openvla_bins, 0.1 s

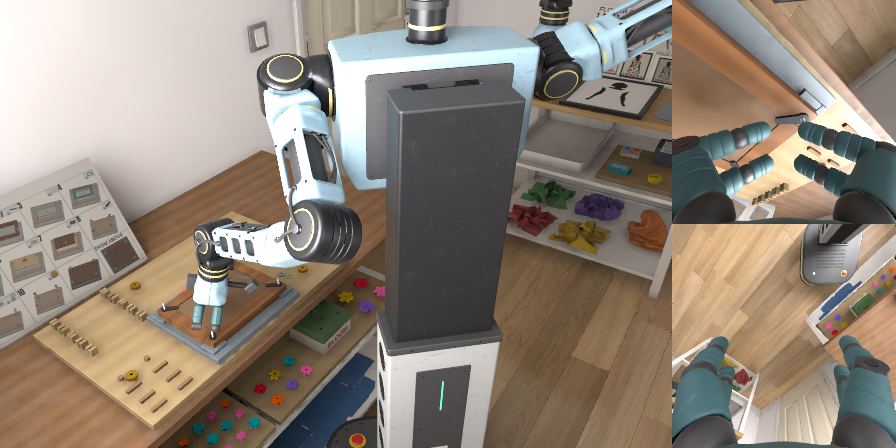R 482 -331 1339, 4 83 55, -99 11 -10, 112, tips 19 -66 131, 19 66 131, -19 66 131, -19 -66 131. L -269 209 1209, -19 83 52, 7 54 -84, 23, tips 19 20 108, 19 -19 108, -19 -18 108, -19 18 108. Base. Camera 904, -4 -83 -55

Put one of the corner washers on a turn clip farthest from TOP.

128 128 128 128 128 128 255 128 128 128 128 128 128 128 128 128 128 128 128 141 119 140 128 150 139 36 128 128 128 128 128 128 128 128 128 128 128 128 128 128 128
